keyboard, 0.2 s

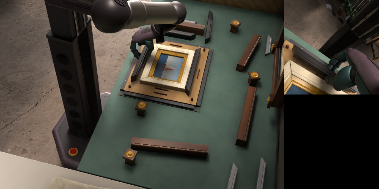R 6 986 1058, 3 100 -1, -96 3 26, 15, tips 14 33 124, 23 63 125, 6 62 126, -10 43 56, -22 42 50. Base. Camera 1043, 0 75 66, 100 0 0

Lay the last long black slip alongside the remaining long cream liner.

> d5 f2 s2 i1 q1 j2 x14
